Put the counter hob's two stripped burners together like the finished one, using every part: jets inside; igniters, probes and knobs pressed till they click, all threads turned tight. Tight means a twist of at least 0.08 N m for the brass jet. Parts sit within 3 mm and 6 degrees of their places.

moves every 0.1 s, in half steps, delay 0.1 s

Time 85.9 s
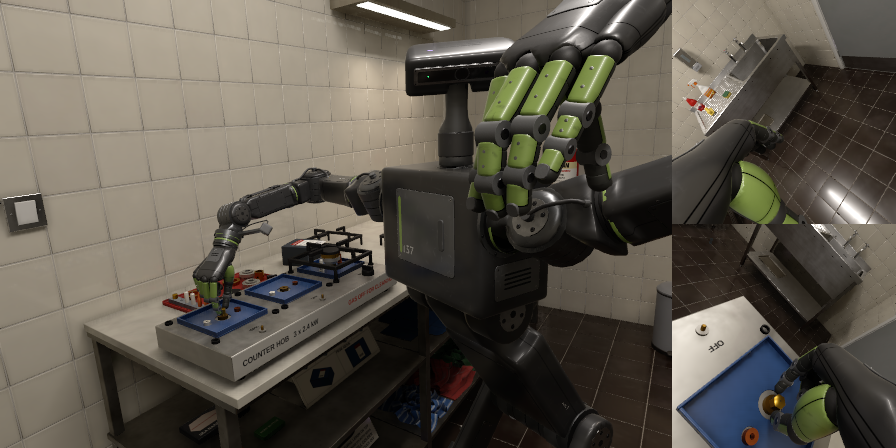C512 R428599492500600500462500408008t507531625i524562626m506545569r490541561l478540555e484542571 L539514327501600501588499547096t515512623i521394624m504394625r487393622l472396602e621509349

Rt496507500i504494500
Rt502508500i498492499m500500501l500500501
Rt507509499i494491498m500500501r500500501
Rt508506500
Rt508505499m500500501
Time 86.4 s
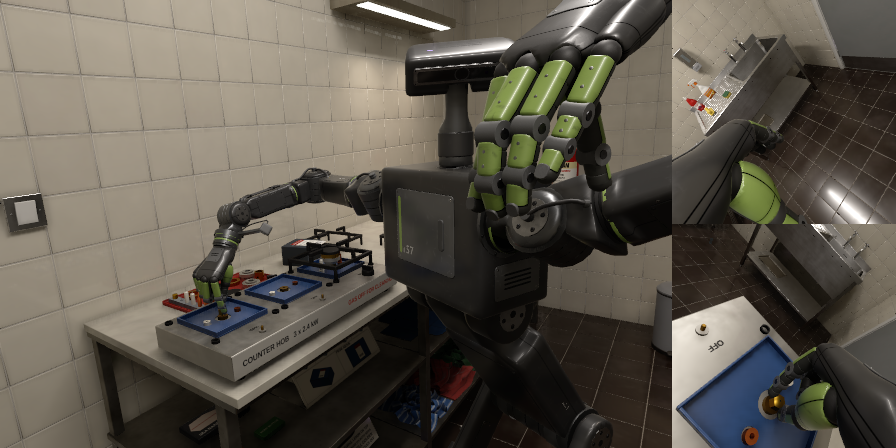C512 R428599492500600500462500408000t504538625i525554626m506545570r490541562l478540556e484542571 L539514327501600501588499547096t515512623i521394624m504394625r487393622l472396602e621509349

Rt508504499i497496498
R500500500t508505499i496496498
Rt509505498
Rt509506498i496495497r500500501l501500501
Rt509506497i496494497
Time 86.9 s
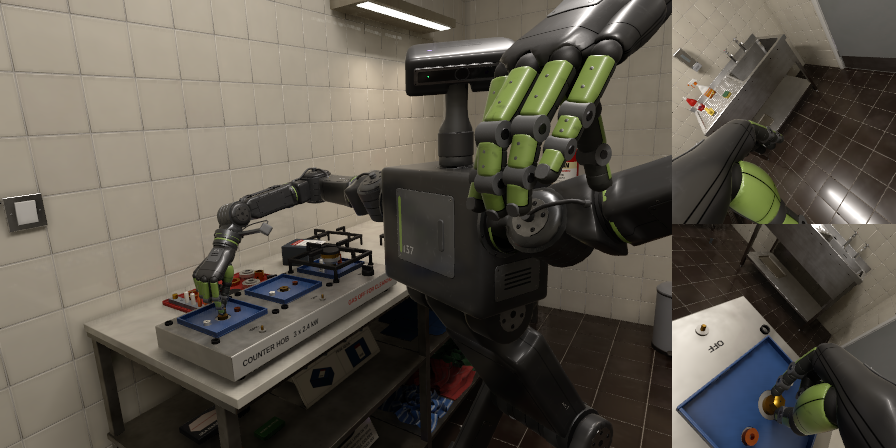C512 R427599492500600500462500408001t509535625i522558626m506545571r490541563l478540557e484542571 L539514327501600501588499548096t515512623i521394624m504394625r487393622l472396602e621509349

Rt509507498i496493498m500500501
Ri497493498
Rt504500500i497500500
Rt503498500i498502500
Rt502496500i499504500
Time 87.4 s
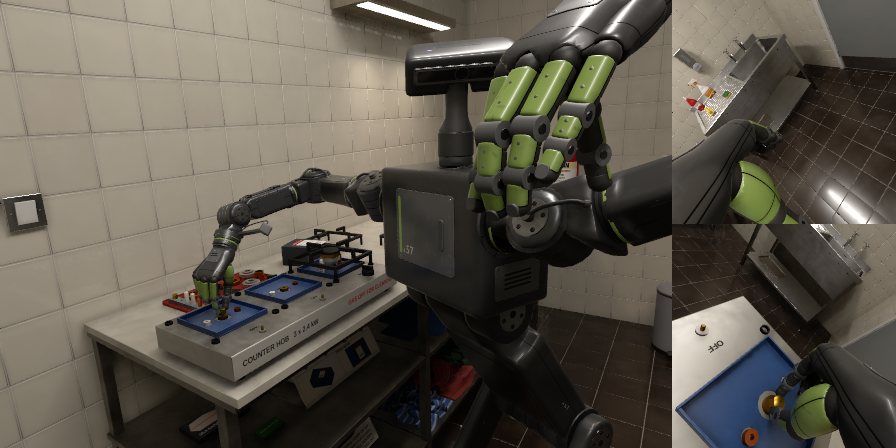C512 R427599492500600500462500408006t515532625i516561626m506545572r490541563l479540557e484542571 L539514327501600501588499548096t515512623i521394624m504394625r487393622l472396602e621509349

Rt499496499i501503499
Rt493498500i506501500
Rt489503500i511498500
Rt488506500i512495500
Rt493507500i507494499
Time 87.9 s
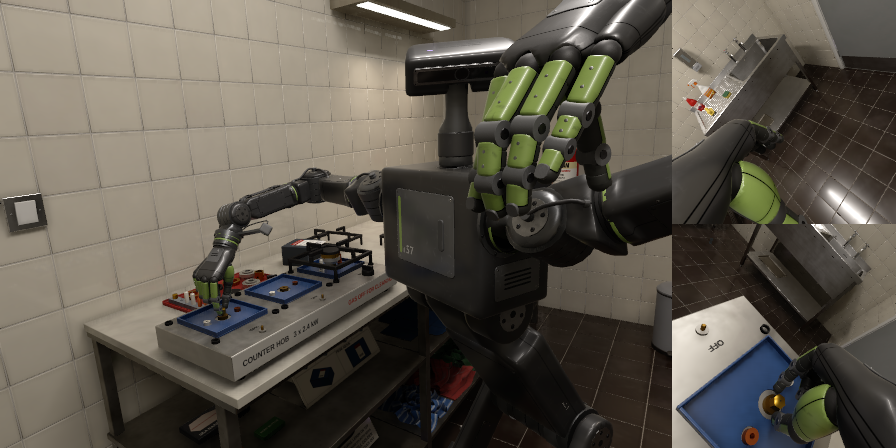C512 R427599492500600500462500408006t505532625i526561626m506545572r490541563l479540557e484542571 L539514327501600501588499547096t515512623i521394624m504394625r487393622l472396602e621509349

Rt500508500i501493499
Rt506509499i496491498
Rt508509499i495491498
Rt507505500i496495499
Rt507504499
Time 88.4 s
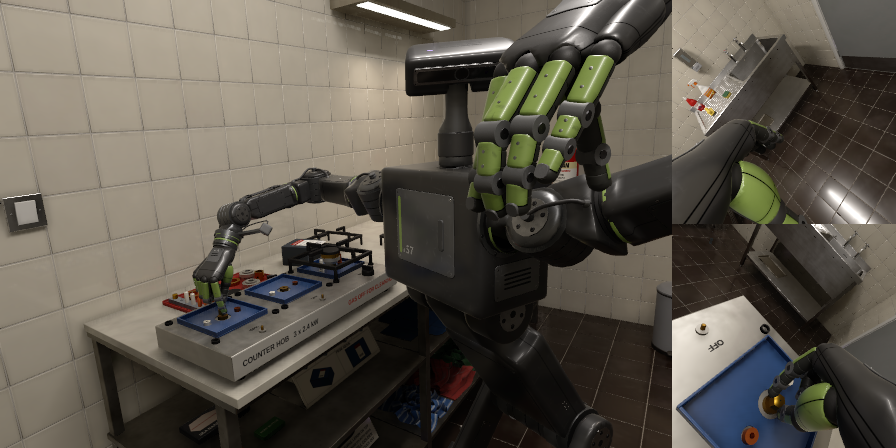C512 R427599492500600500462500408000t505538625i526554626m506545572r490541563l479540557e484542571 L539514327501600501588499547096t515512623i521394624m504394625r487393622l472396602e621509349

Rt508504499i496496498
Rt509505498i496496497
Rt509505498i495496497
Rt509506498i495495498
Rt509507498i496494498
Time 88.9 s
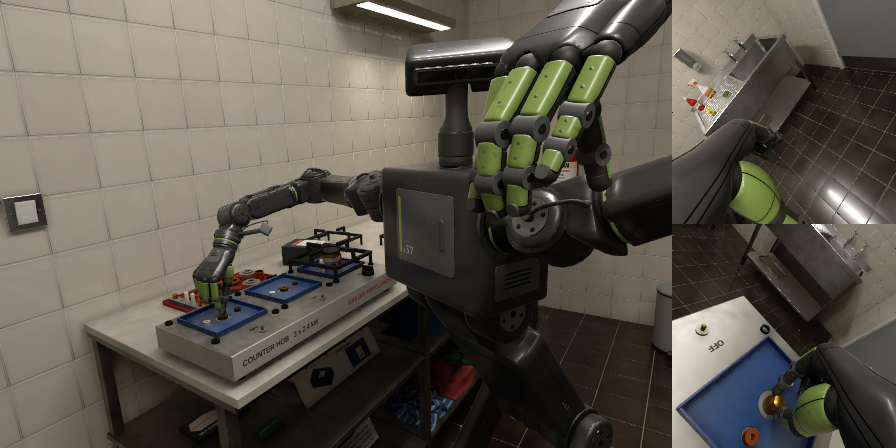C512 R428599492500600500462500408002t510534625i520558626m506545572r490541563l479540557e484542571 L539514327501600501588499548096t515512623i521394624m504394625r487393622l472396602e621509349

Rt508508498i497493498
hold
Rt503499500i498501500
Rt502496500i499504500
Rt501495499
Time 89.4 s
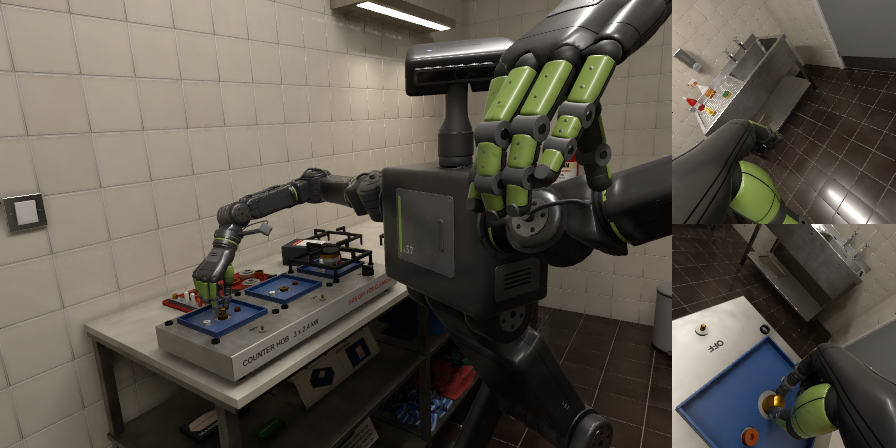C512 R427599492500600500462500408006t515532625i516562626m506545572r490541563l479540557e484542571 L539514327501600501588499548096t515512623i521394624m504394625r487393622l472396602e621509349

Rt496497499i504502499
Rt491501500i509499500
Rt488505500i512496500
Rt490507500i510494500
Rt496507500i503493499
